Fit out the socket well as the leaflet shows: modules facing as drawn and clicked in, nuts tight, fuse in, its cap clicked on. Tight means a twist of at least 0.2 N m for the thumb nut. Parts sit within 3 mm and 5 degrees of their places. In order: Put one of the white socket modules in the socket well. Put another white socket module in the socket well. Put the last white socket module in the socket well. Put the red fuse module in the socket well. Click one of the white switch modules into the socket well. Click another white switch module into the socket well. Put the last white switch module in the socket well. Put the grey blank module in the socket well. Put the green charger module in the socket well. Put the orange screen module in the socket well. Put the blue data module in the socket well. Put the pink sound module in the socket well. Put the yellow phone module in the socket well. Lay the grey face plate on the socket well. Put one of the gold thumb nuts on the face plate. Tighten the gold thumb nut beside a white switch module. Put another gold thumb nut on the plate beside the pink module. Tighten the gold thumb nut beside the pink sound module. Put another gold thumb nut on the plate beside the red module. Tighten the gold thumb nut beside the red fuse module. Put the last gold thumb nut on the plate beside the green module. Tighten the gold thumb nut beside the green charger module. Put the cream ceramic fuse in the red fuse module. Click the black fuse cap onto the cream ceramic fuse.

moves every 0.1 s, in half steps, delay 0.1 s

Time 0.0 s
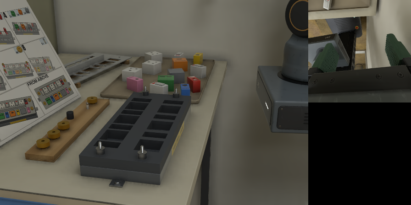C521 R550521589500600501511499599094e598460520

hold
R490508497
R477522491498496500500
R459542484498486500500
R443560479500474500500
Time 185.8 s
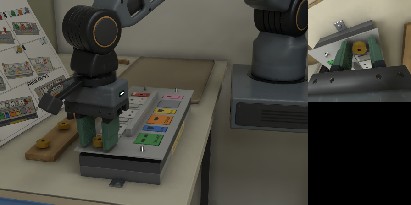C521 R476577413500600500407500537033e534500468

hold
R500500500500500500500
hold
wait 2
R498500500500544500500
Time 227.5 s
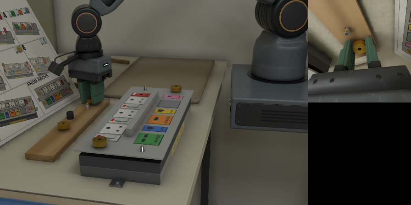C521 R462587494500600500413500550024e527484506

R500460500500494500500
R502440500500468502500
R506432498500438502500
R520442497500416500500
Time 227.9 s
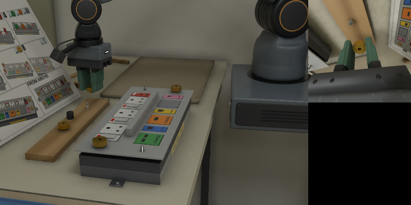C521 R462578494499600500406499535024e530481507

R532460496500404500500
R541480492500400500500
R547490491500400500500
R551498491500400500500
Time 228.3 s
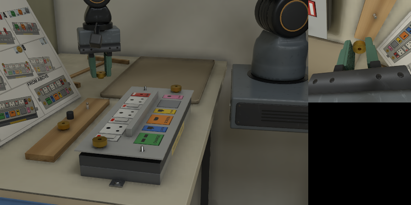C521 R469570493499600500406499465024e538474507

R551498491500402500500
R551500491500400500500
R553500491500400500500
R557500491500406500500
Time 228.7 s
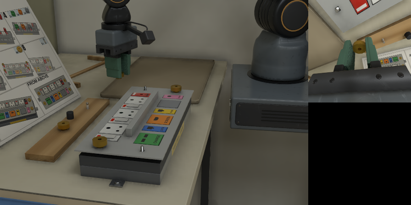C521 R480570491500600500456500410024e545470507

R561500490500416500500
R555502489500446500500
R545506493500478498500
R528512496500494498500
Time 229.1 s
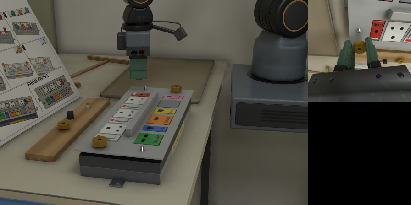C521 R492570489499600500505500400024e554466508

R512516499
R504512500
R502504500
hold
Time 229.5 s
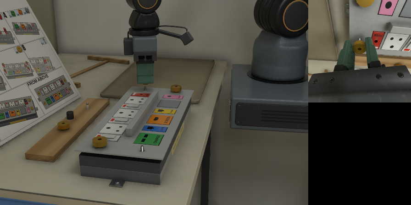C521 R495573489500600500506500400024e554465507

hold
R498500500
R498502500
R498506502
R498508502
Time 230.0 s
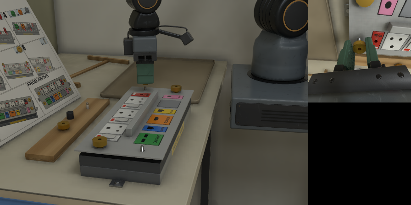C521 R495573489500600500506500400024e554465507

R498508502
R500508500
R500508500
R500508500
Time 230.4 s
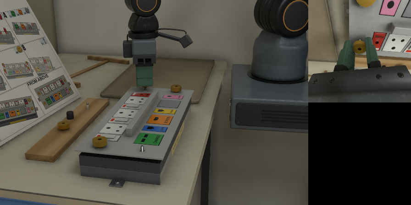C521 R495575489500600500506500400024e553466507

R500506500
hold
hold
R498502500500548500500
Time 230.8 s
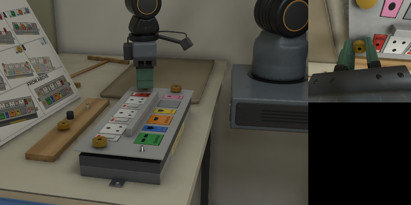C521 R495576489500600500506500400024e552466507

R498502500500598500500
R498502500500618500500
R498502500500618500500
R498502498500618500500
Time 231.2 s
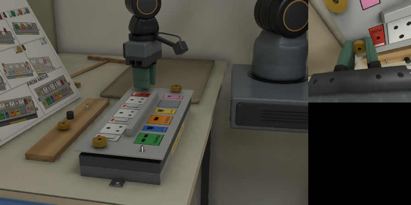C521 R495576489500600500451500413024e552466507

R498500498500620500500
R498500498500618500500
R498500498500620500500
R498500498500620500500
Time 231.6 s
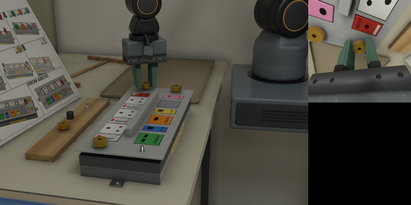C521 R495576489500600500402500481024e552466507

R498500498500618498500
R496500498500618498500
R498500500500620500500
R498500500500618500500
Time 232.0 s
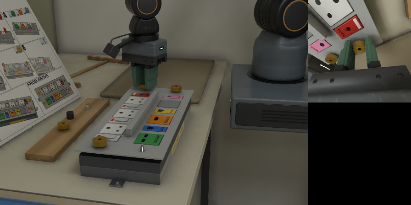C521 R495576489500600500423500564023e552466507

R498500500500618500500
R498500500500618500500
R498500500500618500500
R498500500500618500500
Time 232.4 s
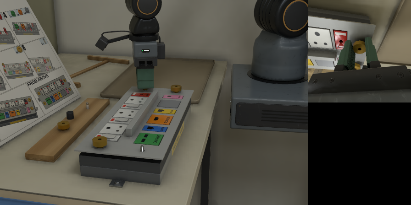C521 R495576489500600500501500600023e552466507

R498500500500618500500
R498500500500618498500
R498500500500618498500
R498500500502616500500
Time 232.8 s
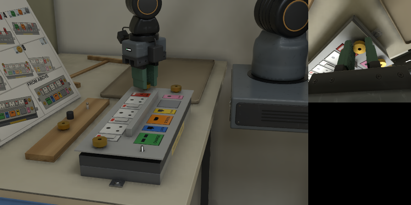C521 R495576489500600499578500562023e552466507

R498500500502616500500
R498500500500618500500
R498500500500618500500
R498500500500618498500
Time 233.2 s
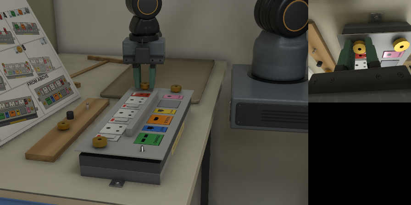C521 R495576489500600500598500480023e552466507

R498500500500612498511
R498500500500578500500
R498500500500534500500
R498500500500468500500
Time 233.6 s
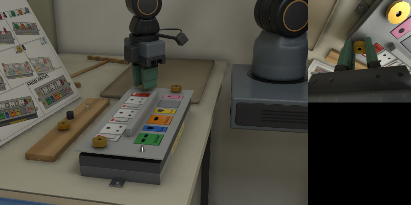C521 R495576489500600500557500418023e552466507

R498500500500412500500
R498500500500384500500
R498500500500380500500
R498500500500380500500
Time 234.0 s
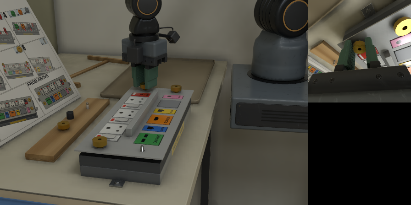C521 R495576489500600500589500454023e552466507

R500500500498380500500
R500500500498380500500
R500500500500382500500
R500500500500382502500
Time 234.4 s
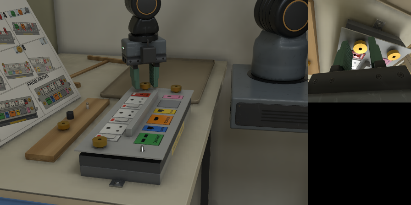C521 R495576489500600500591500541034e552466507

R500500500498382500500
R500500500500382500500
R500500500500382500500
R500500500500384500500
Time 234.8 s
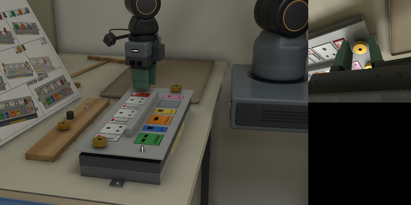C521 R495576489500600500526500597034e552467507

R500500502500384500500
R500500500498382500500
R500500500498382500500
R500500500500382502500
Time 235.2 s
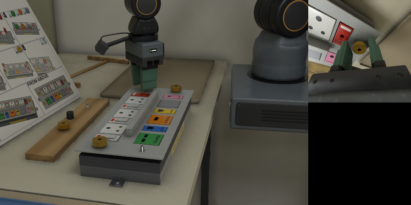C521 R495576489500600500443500582034e552467507

R500500500500382502500
R500500500500382500500
R500500500500382500500
R500500500500382500500
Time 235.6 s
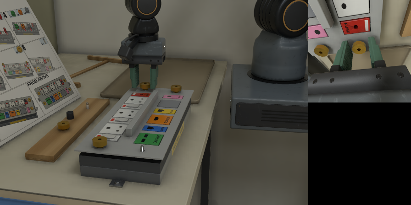C521 R495576489500600500400500508034e552467507

R500500500498382500500
R500500500498382500500
R500500502500382502500
R502500500500382502500
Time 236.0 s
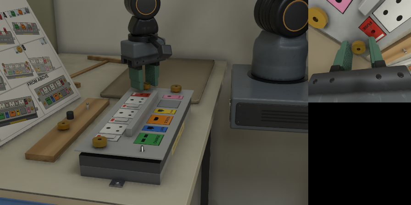C521 R495576489500600500431500427034e552467507

R500500500500388500466
R500500500500422500500
R500500500498458500500
R500498500498484500500
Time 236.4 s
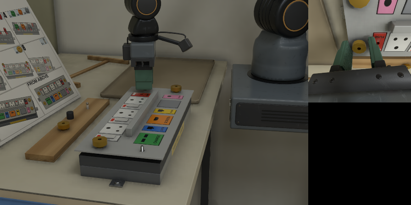C521 R495577489500600500501500400034e552467507

hold
hold
hold
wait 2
R500500500500550500500
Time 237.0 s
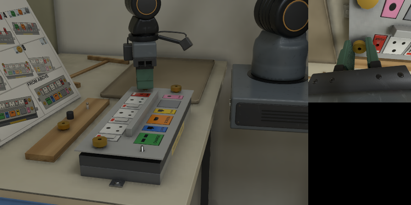C521 R495576489500600499508499400024e552467507

R500500500502598500500
R500500500502616500500
R500500500502618500500
R498500498500618498500
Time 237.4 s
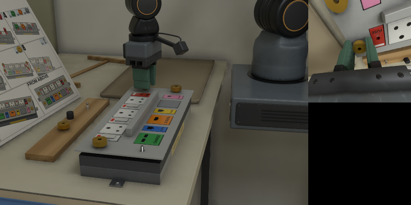C521 R495577489500600499452499412024e552466507

R498500498500618498500
R498500498500618498500
R498500498502618498500
R498500498500620498500
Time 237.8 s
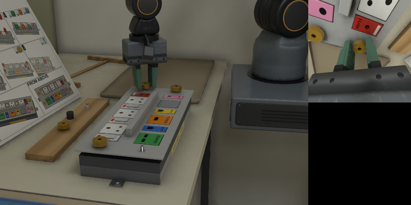C521 R495577489500600499402499480024e552466507

R498500498500620500500
R496500498500618500500
R496500498500618500500
R496500498500620500500
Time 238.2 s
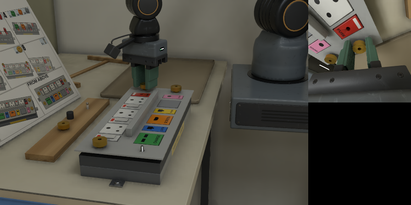C521 R495577489500600500423500564024e552466507

R496500498500620500500
R496500498500618500500
R496500500500618500500
R496500500500618500500
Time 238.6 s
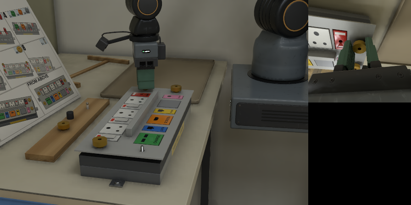C521 R495577489500600500501500600024e552466507

R496500500500618500500
R496500500502618500500
R496500500502618500500
R496500500500618500500
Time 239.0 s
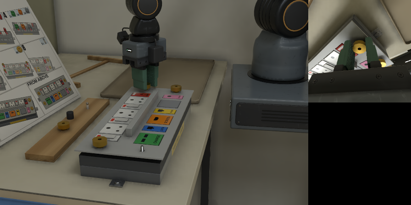C521 R495577489500600500577500563024e552466507

R496500500500620500500
R498500502500618498500
R498500502500618498500
R498500502500618498500
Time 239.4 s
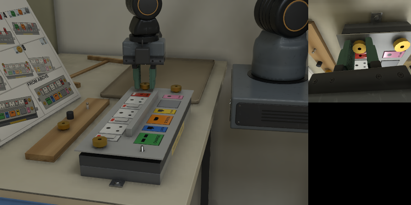C521 R495577489499600500598500480024e552466507

R498500502500612498510
R498500500500580498500
R498500500500534500500
R500500500500468500500
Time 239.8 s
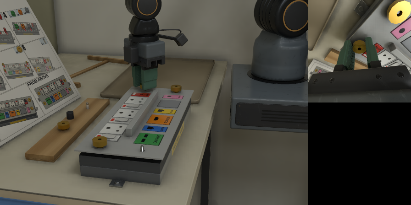C521 R495577489500600500557500418027e552467507

R502500500500412500500
R500500500500388500500
R500500500500382500500
R500500500500382500500
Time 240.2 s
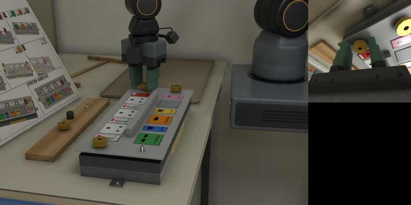C521 R495577489500600500589500455034e552467507

R500500500498382500500
R500500500498382500500
R500500502500382500500
R500500502500382500500
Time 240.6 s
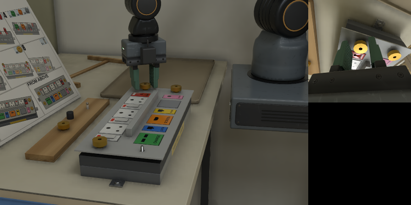C521 R495577489500600499592500540034e552467507

R500500500500380500500
R500500500500382500500
R500500500500382500500
R500500500498382500500
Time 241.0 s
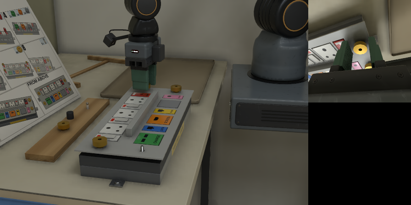C521 R495577489500600500527500596034e552467507

R500500500498382500500
R502500500500382502500
R500500500500382502500
R500500500500382500500
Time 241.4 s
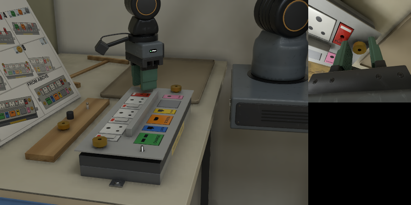C521 R495577489500600500443500582034e552467507

R500500500500382500500
R500500500500380500500
R500500500500382500500
R500500500498382500500
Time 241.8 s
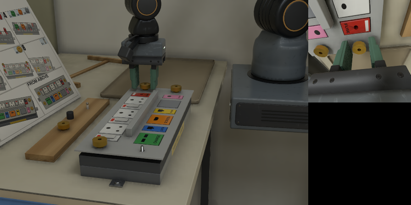C521 R495577489500600500400500507034e552467507

R500500500498382500500
R500500502500382502500
R500500502500382502500
R500500500500382500500
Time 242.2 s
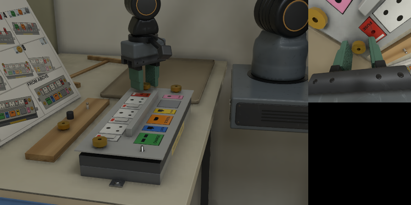C521 R495577489500600500431500428034e552467507

R500500500500388500465
R500500500498422500500
R500498500498458500500
R500498500500484500500
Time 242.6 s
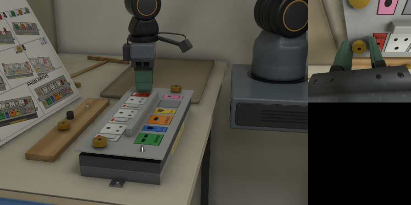C521 R495577489500600500500500400034e551467507

R500500500
hold
R500500500500500500500
hold
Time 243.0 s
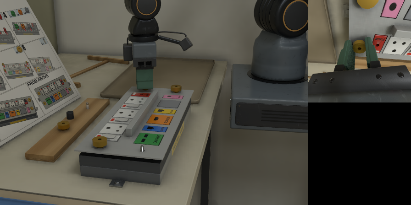C521 R495577489500600500508500400023e552467507

hold
R500500500500548500500
R500500500500598500500
R500502500500618500500
R500502498500618500500
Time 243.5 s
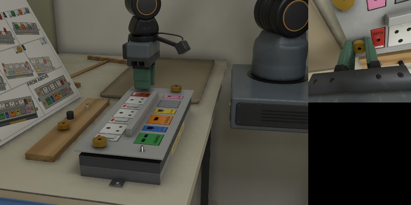C521 R495577489500600500462500407023e552467507

R500502498500618500500
R500502498500618498500
R498502498500618498500
R498502498500618498500
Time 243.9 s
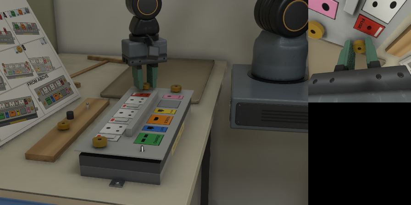C521 R495577489500600499404499471023e552466507

R498502498500618498500
R498502498500618498500
R496502498500618498500
R496502498500618498500
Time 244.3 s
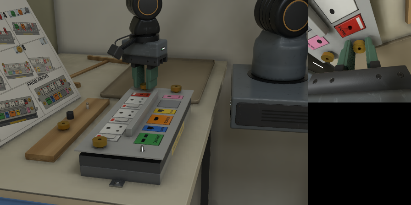C521 R495577489500600500417500555023e552466507

R496502498500618500500
R496502498500618500500
R496502498500618500500
R496502498500618500500
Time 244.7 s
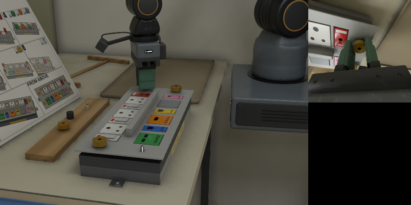C521 R495577489500600500489500599023e552466507

R496502500500618500500
R496502500500618500500
R496502500502618498500
R496502502500618498500
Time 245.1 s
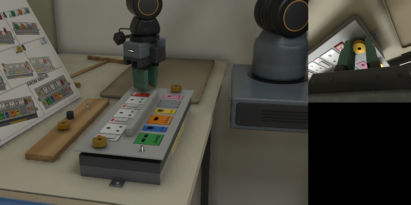C521 R495577489500600499570501571023e552466507

R496502502500618500500
R496502502502618500500
R498502502502618498500
R498502502500620498500
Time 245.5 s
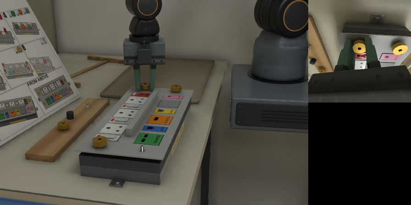C521 R495577489500600500600500491023e552467507

R498502502500618500500
R498502502500612500511
R500502502500578498500
R500502502500534498500
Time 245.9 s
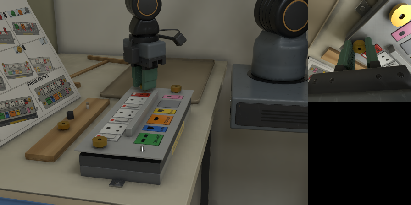C521 R495577489499600499561500420025e552467507

R498500500500472500500
R500500500500418502500
R500500500500394502500
R500500500500390500500
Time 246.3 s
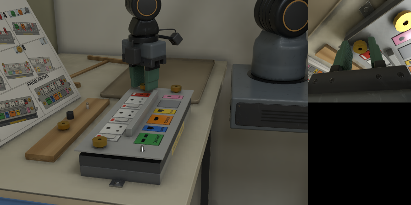C521 R495577489500600500582500443034e551467507

R500498500500390500500
R500500500500390500500
R500500500500390500500
R500500500500390500500
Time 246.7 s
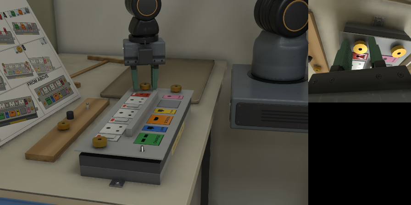C521 R495577489500600500598500521034e551467507

R500500500498390500500
R500500500498390500500
R500500500500390500500
R500500500500390502500
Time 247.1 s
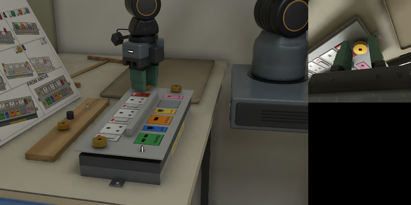C521 R495577489500600500551500586034e551467507

R500500500500390500500
R500500502500390500500
R500500500500390500500
R500500500500398500466
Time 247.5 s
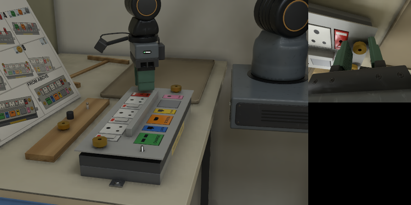C521 R495577489500600500471500596034e551467507

R500500500500428500500
R500500500500460500500
R500500500500482500500
hold
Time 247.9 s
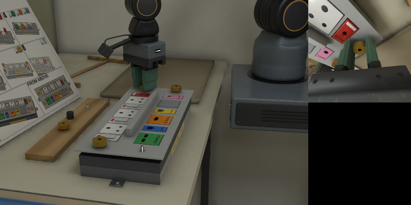C521 R495577489500600500431500572024e551467506

hold
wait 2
R500500500500546500500
R500500500500590500500
R500500500500606500500
